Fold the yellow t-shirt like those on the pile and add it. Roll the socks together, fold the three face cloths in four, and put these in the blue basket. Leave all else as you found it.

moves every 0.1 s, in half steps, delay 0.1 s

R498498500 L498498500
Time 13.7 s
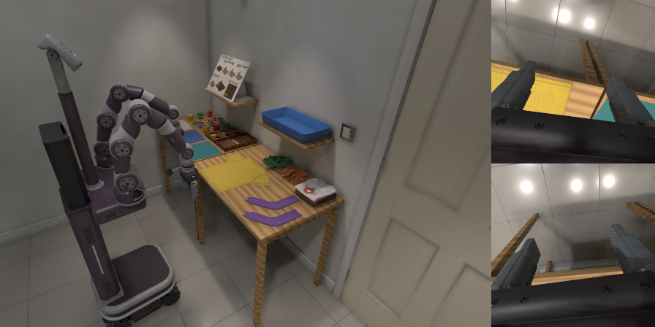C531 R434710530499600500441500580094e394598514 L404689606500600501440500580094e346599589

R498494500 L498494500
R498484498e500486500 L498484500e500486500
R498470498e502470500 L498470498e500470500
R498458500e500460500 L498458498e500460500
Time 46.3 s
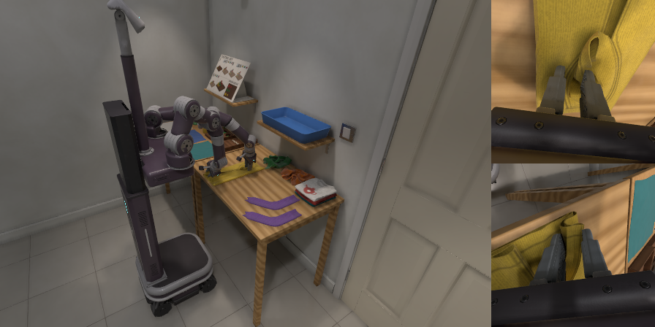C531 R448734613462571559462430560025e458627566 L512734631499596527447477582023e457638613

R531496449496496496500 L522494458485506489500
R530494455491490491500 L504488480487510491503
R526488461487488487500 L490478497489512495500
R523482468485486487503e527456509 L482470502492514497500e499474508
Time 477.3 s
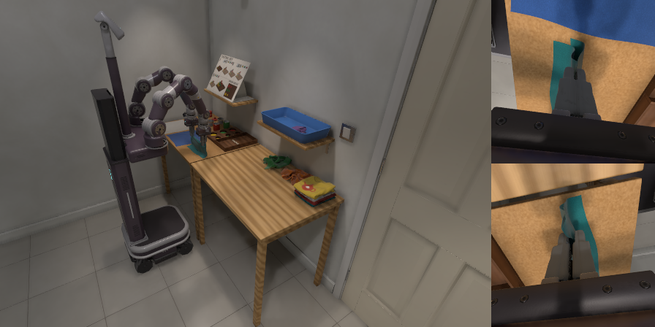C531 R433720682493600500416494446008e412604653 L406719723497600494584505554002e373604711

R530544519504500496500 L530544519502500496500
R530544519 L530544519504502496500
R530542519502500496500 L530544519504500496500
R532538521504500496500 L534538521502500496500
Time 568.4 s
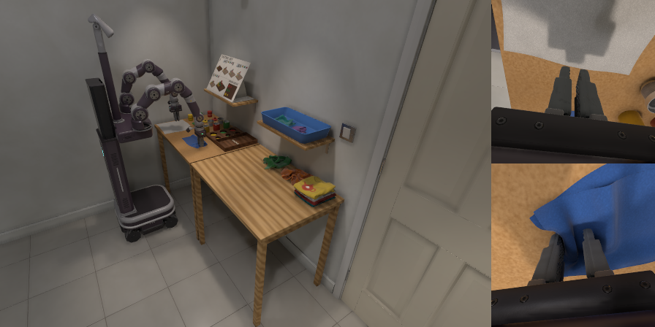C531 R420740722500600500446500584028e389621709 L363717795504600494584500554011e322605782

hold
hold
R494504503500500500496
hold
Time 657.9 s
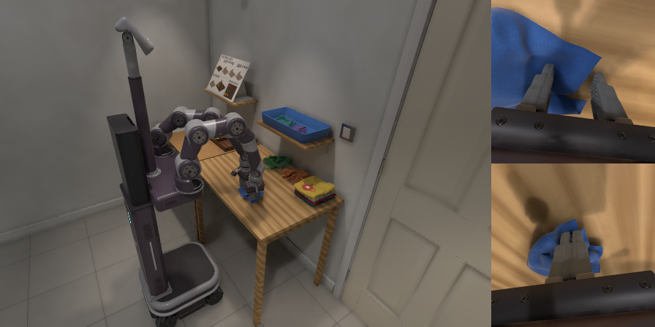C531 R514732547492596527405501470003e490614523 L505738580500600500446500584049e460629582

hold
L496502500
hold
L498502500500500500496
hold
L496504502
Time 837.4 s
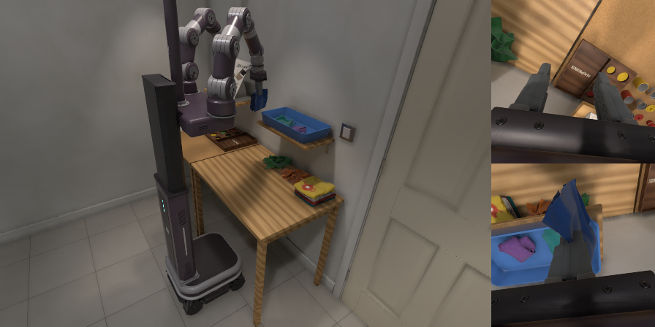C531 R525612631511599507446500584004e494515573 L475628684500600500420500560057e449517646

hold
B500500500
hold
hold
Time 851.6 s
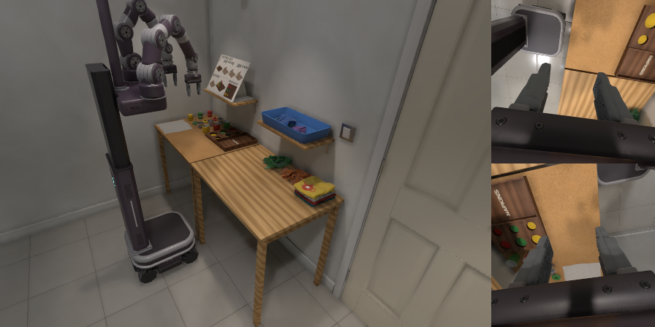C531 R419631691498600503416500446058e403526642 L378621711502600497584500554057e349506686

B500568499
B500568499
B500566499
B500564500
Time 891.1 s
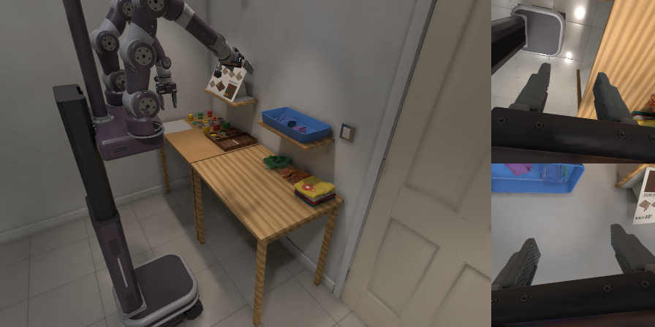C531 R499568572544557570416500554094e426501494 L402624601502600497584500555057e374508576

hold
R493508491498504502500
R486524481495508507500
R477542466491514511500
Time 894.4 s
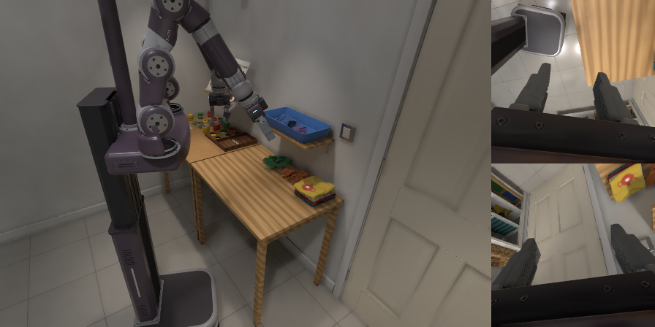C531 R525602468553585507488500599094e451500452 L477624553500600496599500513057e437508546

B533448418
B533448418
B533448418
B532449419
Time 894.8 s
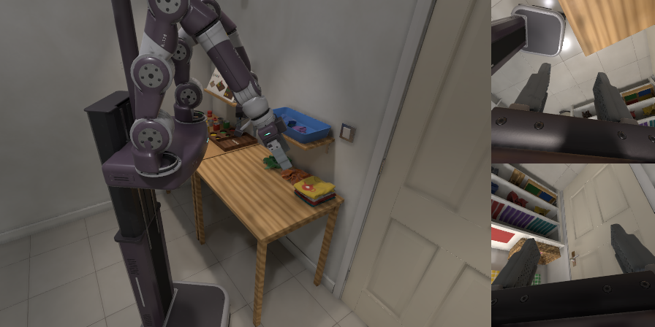C531 R533602420553585493513500599094e457500423 L508624514500600497599500488057e467508517

B532450422
B531452425
B529455428
B528457432
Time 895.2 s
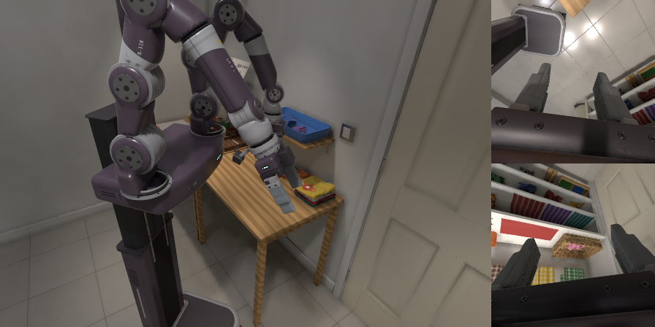C531 R529603372550585481536499593094e456500393 L527624470499600497594500465057e488508482

B526461437
B523465443
B521468449
B519473457
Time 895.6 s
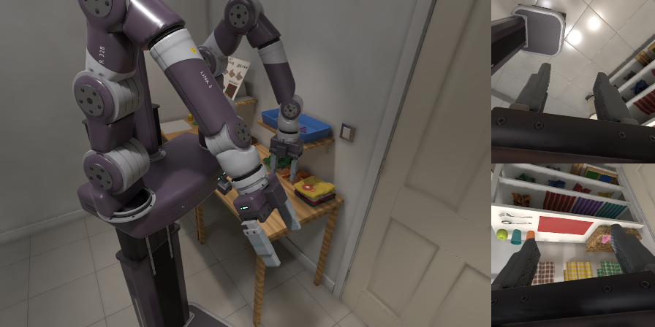C531 R518603337545585473552499585094e450500370 L534623433498600497585500448057e499508451

B515478464
B512483471
B509487479
B506492488
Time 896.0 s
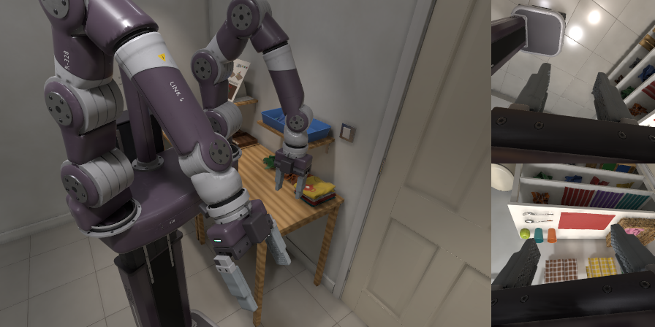C531 R509603318542585468561499579094e444500357 L535623412498600498580500439057e502508432

B503498494
B507508493
B516520485
B525530475
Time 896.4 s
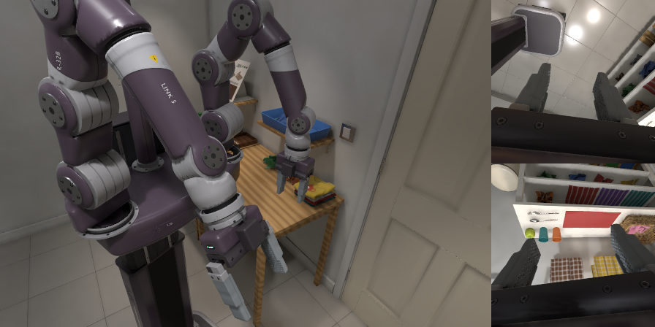C531 R508602316542584467563499577094e444500355 L537623409499600497578499437057e504508428

R518502502 B531537468
B535540465
B534539467
B527532473
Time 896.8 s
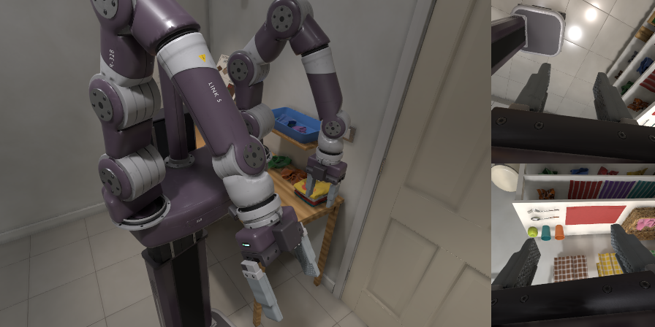C531 R522602314538585463570500571094e459501359 L559624404498600497571500430057e525508426

B517521481
B507509492
hold
B500500500
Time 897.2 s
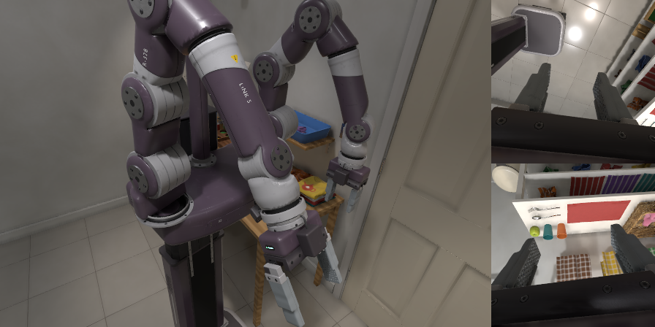C531 R527602313536585461574500568094e468500361 L569624401497600498568500427057e538508424

B501501498
B502502498
B503503498
B504504497
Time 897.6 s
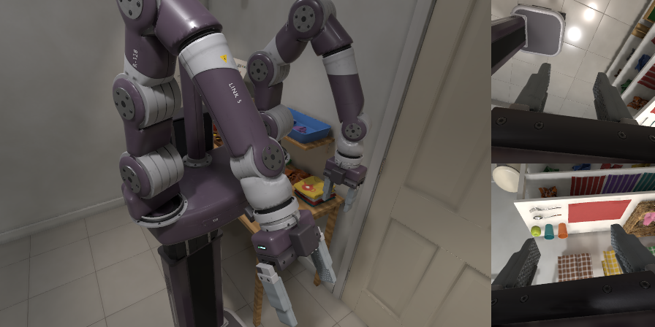C531 R526602312536585461574499567094e469500361 L568623400498600498568500426057e539508424

B504505496
B504505495
B504505495
B505506495
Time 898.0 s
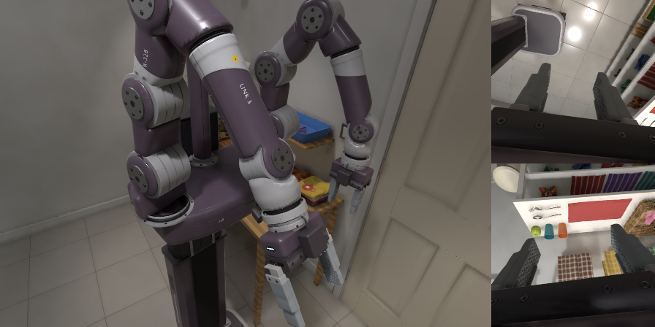C531 R528602312536585460575500566094e471500361 L571623399498600498567500426057e542508423

B506507495
B506507494
B506507493
B506508493
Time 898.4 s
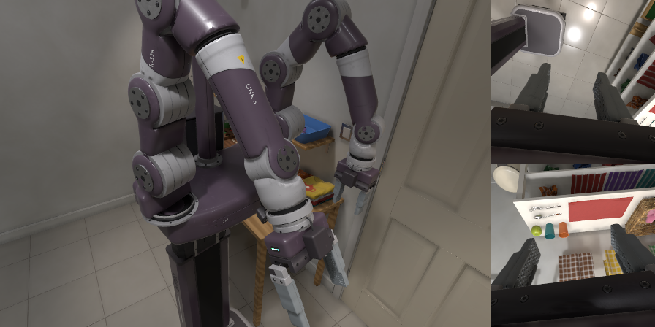C531 R530602311535585460576500565094e474500361 L575624398498600498566500424057e546508422

B506508494
B507508493
B507508493
B507509493
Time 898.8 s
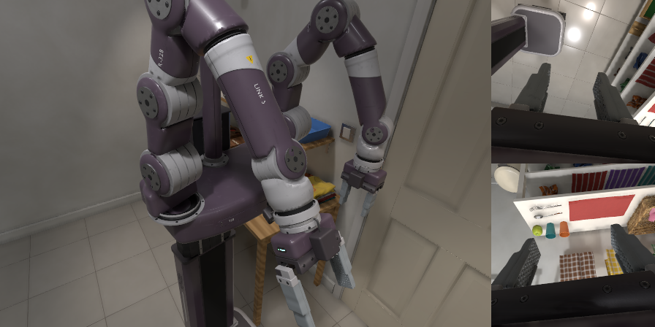C531 R532602310534585459577500564094e477500361 L579623396498600498564500423057e550508421

B507509493
B507508493
B506508493
B506508493
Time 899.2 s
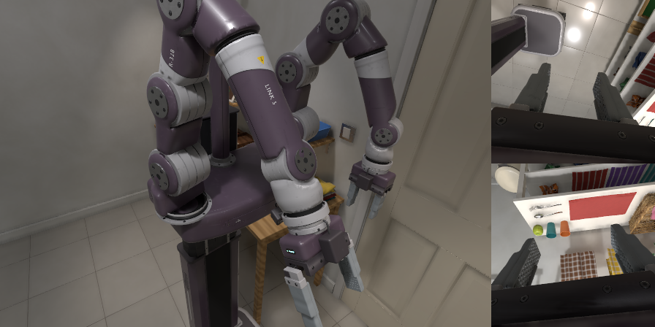C531 R535602310533585458579500562094e481500362 L583624394497600498562500422057e555508419

B506507494
B506507494
B506507494
B506507494
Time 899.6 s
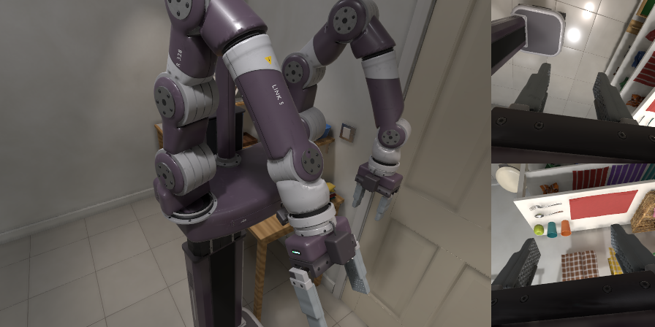C531 R537602309532585458580500560094e484500362 L587623392497600498561500421057e559508418

B505506495
B504505495
B504505496
B504505497
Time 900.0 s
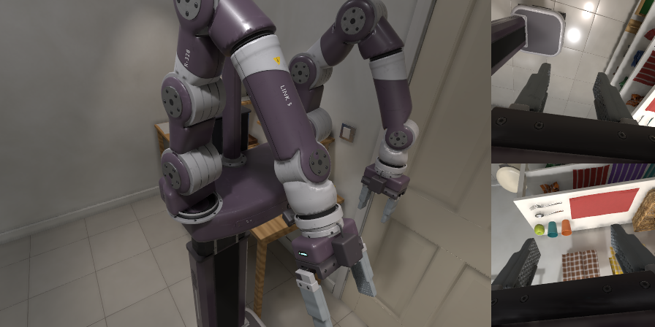C531 R539602308532585457581500559094e486500362 L590624391497600498559500420057e563508417

B503504497
B502503497
B502502498
hold
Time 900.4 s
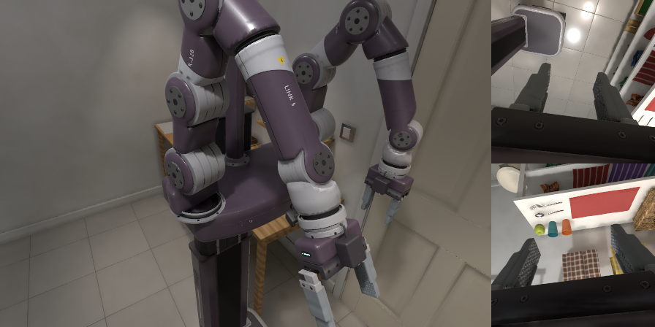C531 R540602308531585457581500558094e488500362 L592624390497600498559500419057e565508416

B501501499
hold
hold
hold
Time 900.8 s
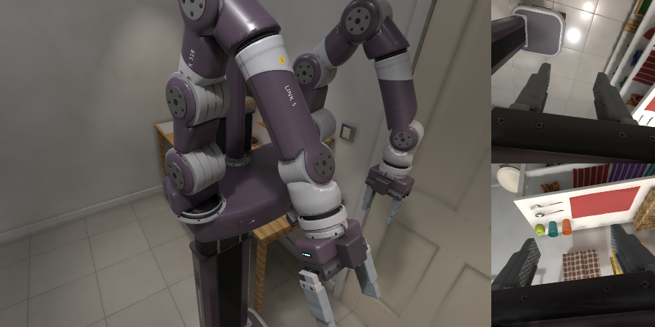C531 R540602307531585457581500558094e489500362 L592623389497600498559500419057e566508416

hold
hold
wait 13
R494500503502500502500 L500496496500494500500
R486502503504500504495 L503494490498486500503
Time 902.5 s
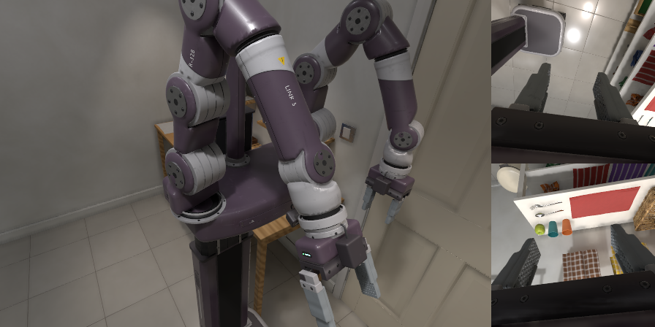C531 R540602307531585457581500558094e489500362 L592623390497600498559500419057e566508416

R478504502507500505500e498500498 L506492483498476500500e511492489
R472504505509500507494e496502498 L510488477498466500500e513490485
R468506505511500507500 L511488471498462500500
R469508507511500507496 L511488471496462500500
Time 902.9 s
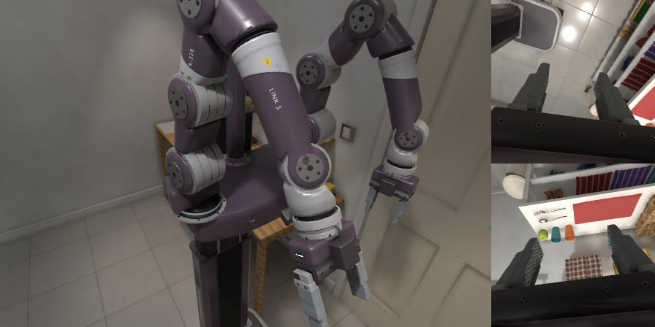C531 R536603308528588461581500558086e487500362 L594622386498600496572499431060e567507414

R469506507511498509500 L509486473496462500500
R469506509511498509497 L510486475496462500500
R469506509511500509500 L511488473498462500500
R469506507511500509496 L511488473498462500500
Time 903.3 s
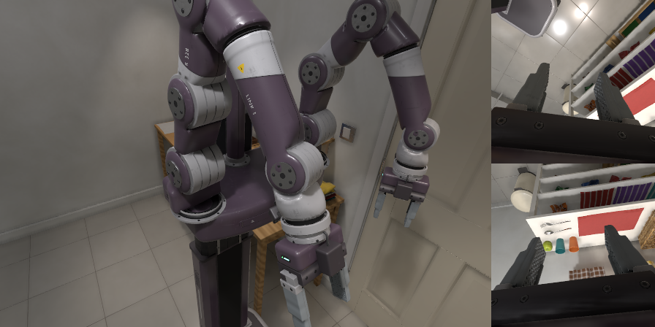C531 R530605309523592469581500559079e486500362 L596619379499600493589498454060e568507413

R469506507511500509500 L511486473496462500500
R467506507511500509497 L511486473496462500503
R467506507511500509500e492504497 L511488473496462500500
R467506507511500509496e492506497 L511488473496462500500
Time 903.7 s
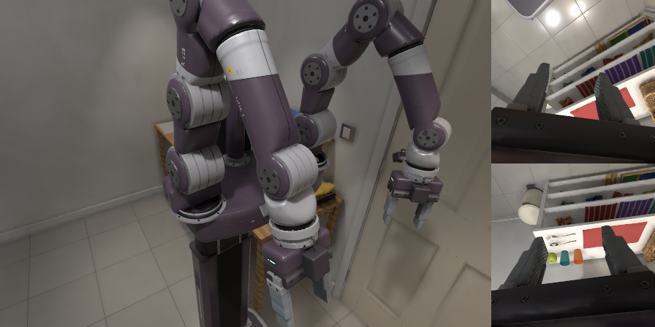C531 R523607311517596477581500559072e485499361 L599617373500600491598498482060e568507411

R467504507511500509500e497502494 L510486475498462500500
R469504507511500509497e499500490 L510486475498464500500
R469506507511500509500e501502490 L511488473496464500500
R467506507511500509496e497504492 L513488473496462500500
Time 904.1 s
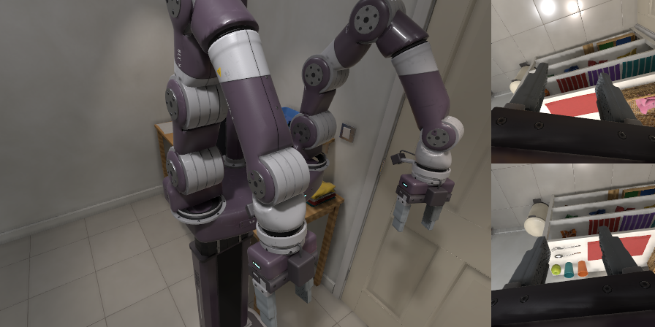C531 R516608312511598485581500559065e484500360 L602614367503599490599498511063e569507409

R467506507511500509500e497504490 L512486475496462500500
R469506507511500509497e499502488 L510486475496462500500
R469504507511500509500e499502488 L512486475498462498500
R469504509511500509500e499502488 L512488477498464500503
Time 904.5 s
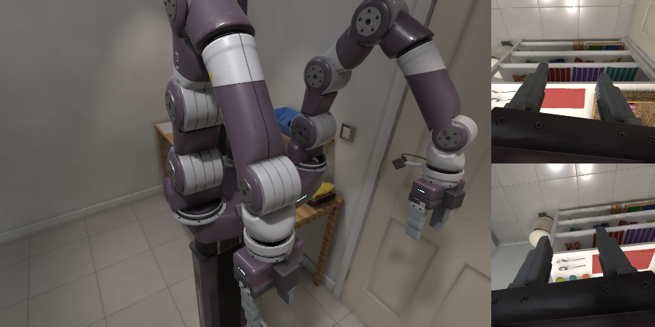C531 R509609313505600494581500559058e483501358 L605611361506599489592499540063e569508407

R477504506509500507500e499502490 L508490481496472500500
R484502506 L505492487498482500500
R490500505502500502500
hold
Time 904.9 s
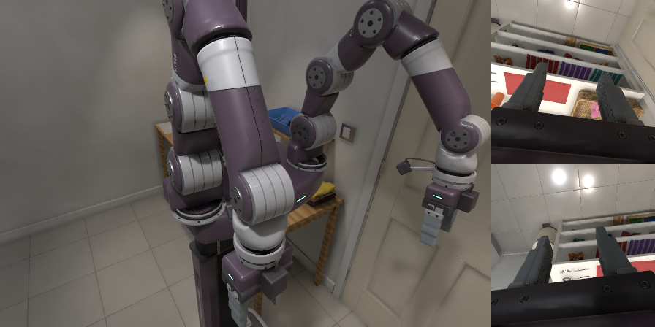C531 R504610314501600500581500559058e483501356 L607609356508599489581500558066e570509405

hold
hold
hold
hold
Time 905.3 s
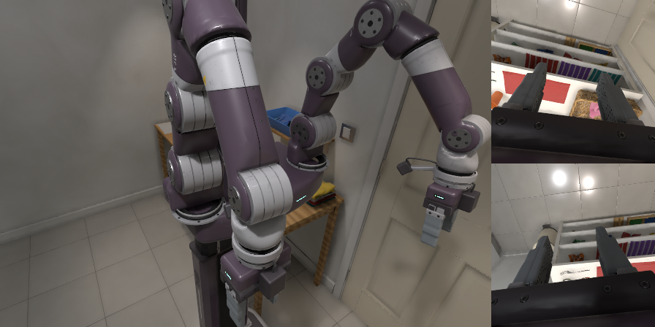C531 R504610315500600500581500559058e483501356 L607609356508599489581500559066e570509405

hold
hold
L498500504
R498500504
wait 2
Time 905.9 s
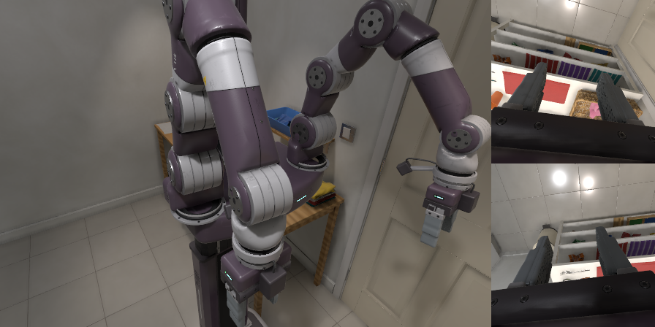C531 R504611315500600500581500559058e483501356 L607610356508599489581500559066e570509405

hold
B503501499
B512502498
L500498500500498500500 B525504496
B537506493
